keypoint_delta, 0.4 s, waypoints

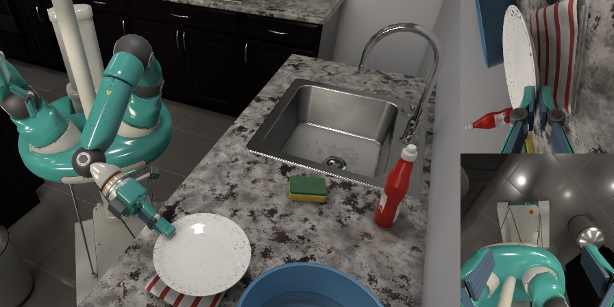R -475 426 648, 0 100 0, -94 0 -33, 96. L -136 619 510, 76 44 -48, -36 90 24, 4. Camera 689, 0 62 78, 100 0 0

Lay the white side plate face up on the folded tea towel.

R500500501 L489506489498494490494502492
